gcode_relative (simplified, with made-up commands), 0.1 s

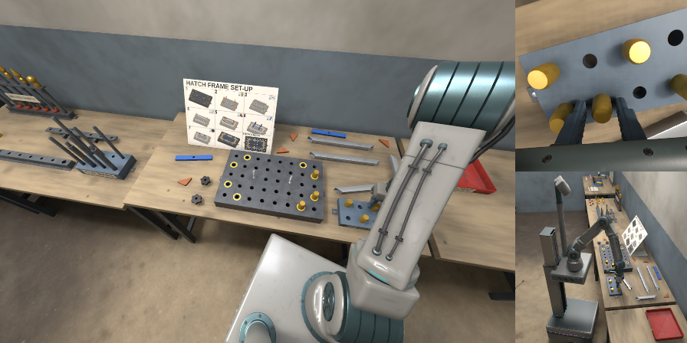R 455 -95 47, 0 0 -100, -11 99 0, 36. Base. Head 26 56. Camera -12 182 725, 50 25 -83, 44 -90 0

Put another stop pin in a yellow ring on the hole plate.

G91 G1 X-0.9 Y-0.4 Z-0.6 A0.0 B0.0 C0.0 S0.0
